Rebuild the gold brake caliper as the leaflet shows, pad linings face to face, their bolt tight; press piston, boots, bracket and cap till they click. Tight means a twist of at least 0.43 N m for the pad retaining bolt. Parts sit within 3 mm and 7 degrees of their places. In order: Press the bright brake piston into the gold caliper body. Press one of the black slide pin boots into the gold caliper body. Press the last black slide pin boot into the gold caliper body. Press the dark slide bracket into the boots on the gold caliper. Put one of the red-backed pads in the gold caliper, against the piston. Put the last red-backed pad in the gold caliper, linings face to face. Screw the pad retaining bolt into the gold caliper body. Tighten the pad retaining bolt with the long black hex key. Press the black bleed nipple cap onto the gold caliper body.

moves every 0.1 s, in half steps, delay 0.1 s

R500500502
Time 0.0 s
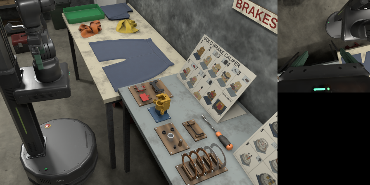C541 R399650478500600500477500597110e365576562

B500498500
B501492500
B503483500
B504474500
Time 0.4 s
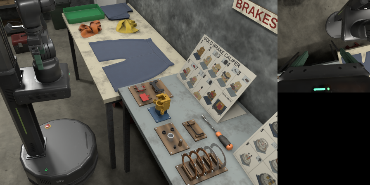C541 R399650476500600500477500597110e366576561

B506466500
B507459500
B508453500
B508448500
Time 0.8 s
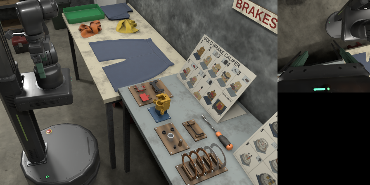C541 R406650461500600500477500597110e371576548

B509442500
B510438500
B510435500
B511433500
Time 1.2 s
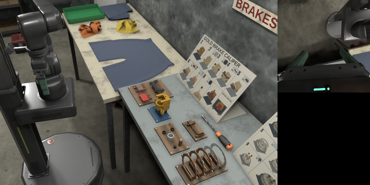C541 R416650436500600500477500597110e381576524

B511431500
B511431500
B511433501
B511435501
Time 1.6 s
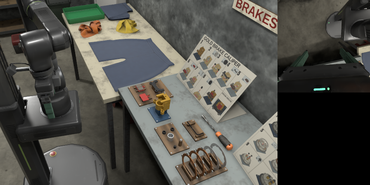C541 R427650408500600500477500597110e393576496

B510438500
B509441500
B508446500
B508452500
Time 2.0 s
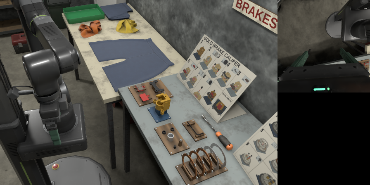C541 R438651382500600500477500597110e403576470

B507459500
B505466500
B504474500
B503482500
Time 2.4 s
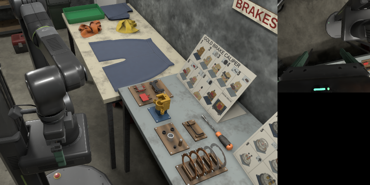C541 R444650366500600500477500597110e410576453

B502490500
hold
hold
hold
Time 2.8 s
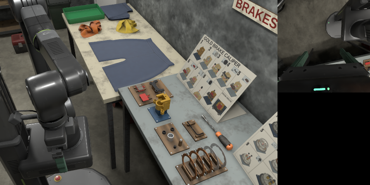C541 R446650363500600500477500597110e412576448

hold
hold
hold
hold
R515506519500500500460
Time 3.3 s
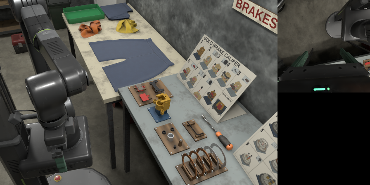C541 R446650363500600500477500597110e412576448

R531514540500498500460
R546522560500496500460
R558526574500496500460
R566528580500496500460
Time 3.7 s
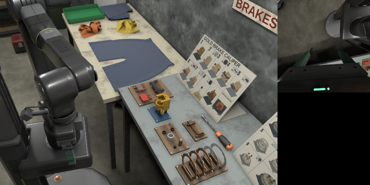C541 R452653371500600500476500597086e409576450

R566530582500496500460
R566530582500496498466
R566530582501496498500
R566532582502496500500
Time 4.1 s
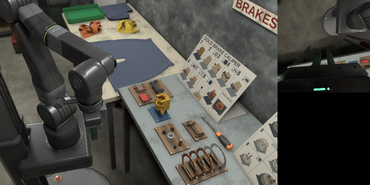C541 R466660388499600499473501596013e402577450

R568532582502496500500
R568530582501496498500
R568530582501496498500
R567532584502496500500
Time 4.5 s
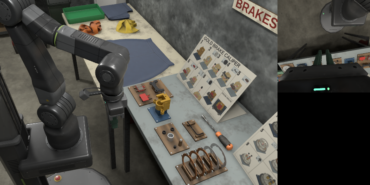C541 R480667406499600500470500595013e403577444

R569532584502496500500
R568530582501496498500
R568530582501496498500
R566532582502496500500
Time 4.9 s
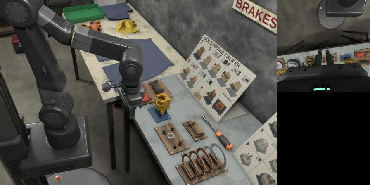C541 R495674424500600500467500594013e413576440

R568532582500496500500
R569530584
R567530584502496500500
R566532582502496500500
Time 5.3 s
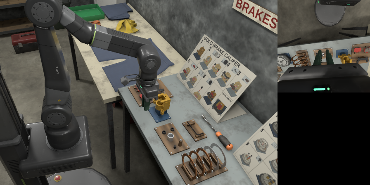C541 R509680442499600499464501593013e429576443

R568532580501496498500
R568532580501496498500
R566530580502496500500
R560528573502496500500
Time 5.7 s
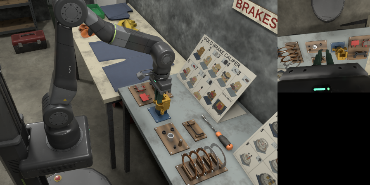C541 R524687459500600499461500592013e446580450

R551524561
R536524544501498498500
R524526529
R512526515500498500500
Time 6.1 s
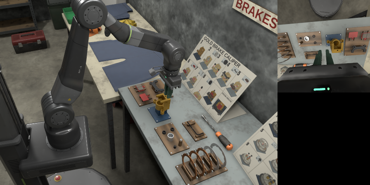C541 R535694473500600500459500591013e458585458

R503524505
R500514500
hold
hold
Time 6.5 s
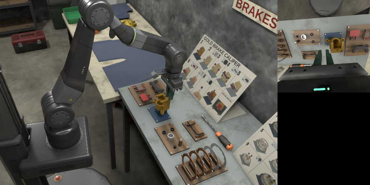C541 R537699475499600500459500591013e462588460

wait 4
R496498499
hold
hold
hold
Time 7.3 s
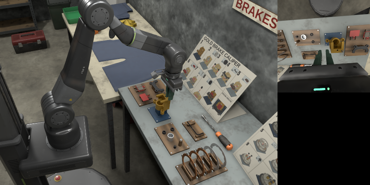C541 R537699475500600500459500591013e462587460

R496482493500490500500
R496470484500476500500
R497486472501460498500
R498512461500444500500
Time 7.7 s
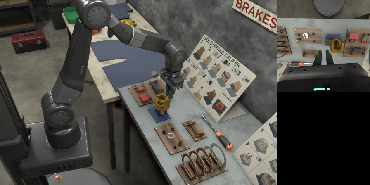C541 R536695473500600500447500585013e460586459

R499530455500438500500
R498536453500436500500
R495538450500434500500
R497538449500434498500
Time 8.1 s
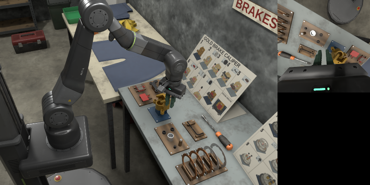C541 R536702463500600500414500552013e463587456

R497538449500436498500
R498536451500436500500
R498536451500434500500
R496538452500436498500
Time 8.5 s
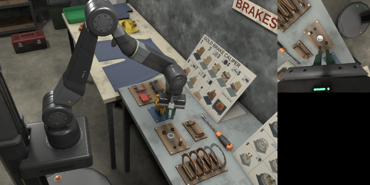C541 R536710452500600500400500505013e467589453

R495538458500442498500
R498538468500452500500
R499542482500468500500
R498544492500482498500
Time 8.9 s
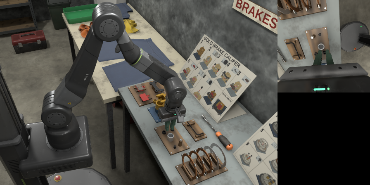C541 R536719444500600501406500465013e473592450

R498538499
R496528501
R498514500
hold
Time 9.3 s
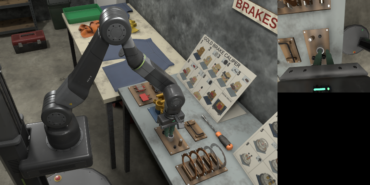C541 R536727444500600501408501461013e479595450

R498498500
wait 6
R500498502
hold
R498500500
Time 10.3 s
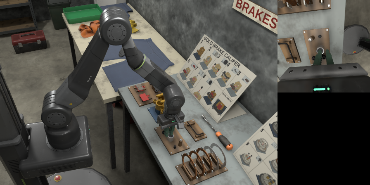C541 R536727444501600501408501461013e479596451

hold
hold
R498506500498500500500
R500512500
R500518500
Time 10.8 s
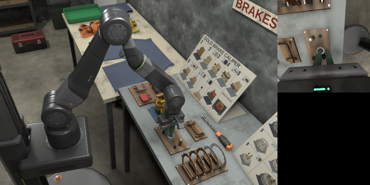C541 R536728444500600500408500461013e479596451

R498518499500500500500
R498512499
R498504500
hold
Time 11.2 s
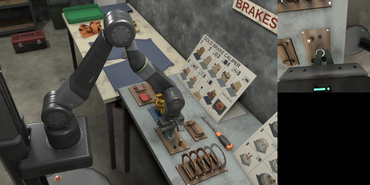C541 R536731444500600500408500461013e482598451

R498498500500500500487
hold
hold
hold
hold
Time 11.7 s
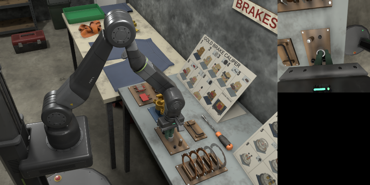C541 R536732444500600500408500461008e482598451

hold
hold
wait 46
R498476500
R497454505
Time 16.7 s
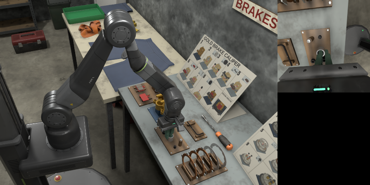C541 R536732444500600500408500461007e482598451

R492438525
R486434549
R482436568
R479442580
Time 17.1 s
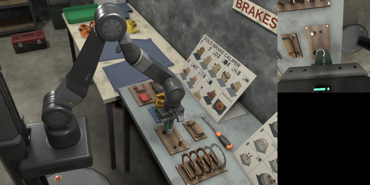C541 R535720449500600500408500461007e473592453

R478446584
R479448586
R478448584
R478446582
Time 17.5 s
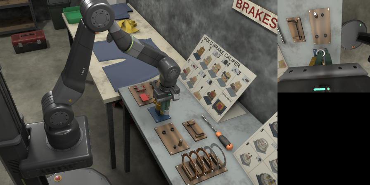C541 R531708468500600499408500461007e462587458

R479450580
R481462571
R489494546
R494528518
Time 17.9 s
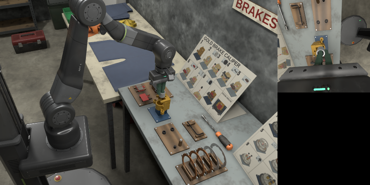C541 R526698485500600499408500461007e455585462

R499536504
R498528499
R498514499
hold
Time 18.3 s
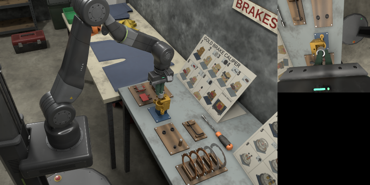C541 R526704488500600499408500461007e458587465

R498498499
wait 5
R500498498
hold
hold
hold
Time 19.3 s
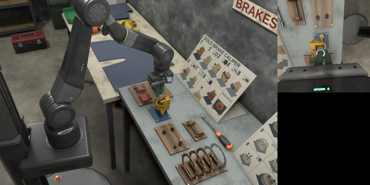C541 R526704488500600500408500461007e458587465

R498498499
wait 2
R500502498
R500508498
R498518499
R498528499
R498532499
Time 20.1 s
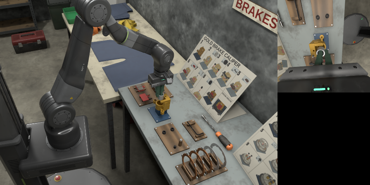C541 R526707488500600499408500461007e459588466

R498530499
R498524499
R498518499
R500514498
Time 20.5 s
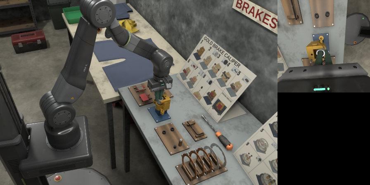C541 R526714488500600499408500461007e463590468

R498516499
R498518499
R498516499
R498508499
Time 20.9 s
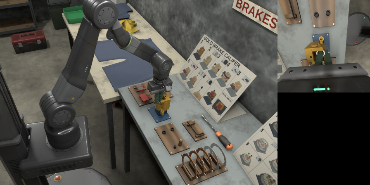C541 R526718488500600500408500461007e465591470

R498502499500500500510
R498498499500500500505
R498498499
hold
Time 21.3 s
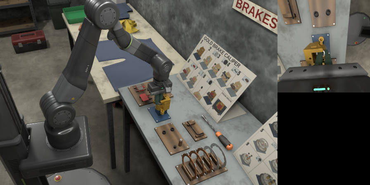C541 R526719488500600500408500461007e466592470

hold
hold
hold
R498494499
R500488498
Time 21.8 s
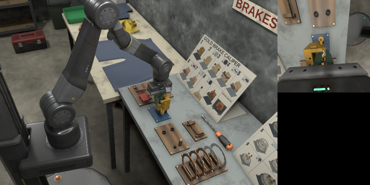C541 R526719488500600499408500461012e466592470

R507488502
R512494505
R509502504
R502506500
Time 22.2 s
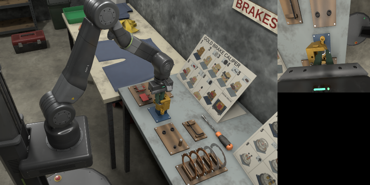C541 R528717488500600499408500461012e466592470

R498514499
R498520499
R498522499
R498528500
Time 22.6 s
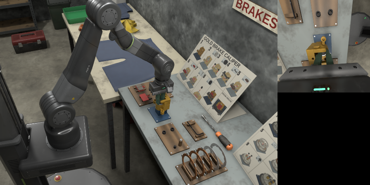C541 R528719488500600500408500461013e467593471

R498530500
hold
hold
R498510499
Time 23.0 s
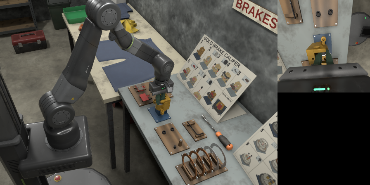C541 R528719488500600500408500461013e468593471

R498490499
R498466499
R500444498502498500519
R500436494
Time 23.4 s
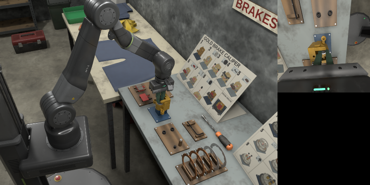C541 R528715488500600500408500460012e466592470

R504442484500500500500
R518476458
R534516430
R541536417
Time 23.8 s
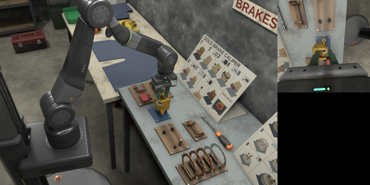C541 R531707482500600500408500460031e462588465

R539538418
R538536420
R535538425
R525544444
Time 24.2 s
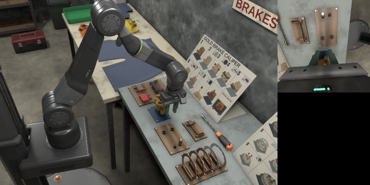C541 R540715464499600500408499460031e472592459

R514550467
R505548486
R501542496
R498534499
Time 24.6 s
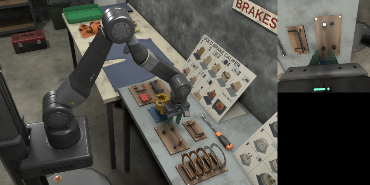C541 R543726458499600500408499460031e481598458

R498526500
R498514500
hold
hold
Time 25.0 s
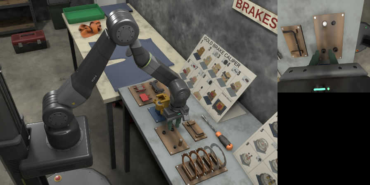C541 R543731458500600500408500460031e484601459

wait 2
R498506500
R499516502501500498500
R499524502
R498524500
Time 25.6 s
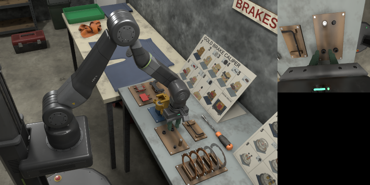C541 R543733458500600500408500460031e485602459

R498516499
hold
hold
R500498500500502500469
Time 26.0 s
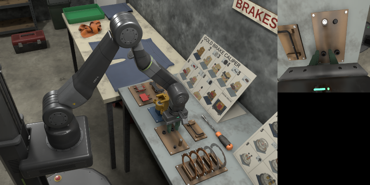C541 R543736458501600501408501460031e487603459

hold
R498498500500500500500
hold
hold
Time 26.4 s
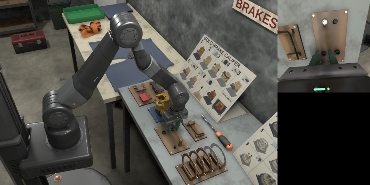C541 R543736458500600500408501461023e487604459

hold
hold
hold
R498478499
R497456503
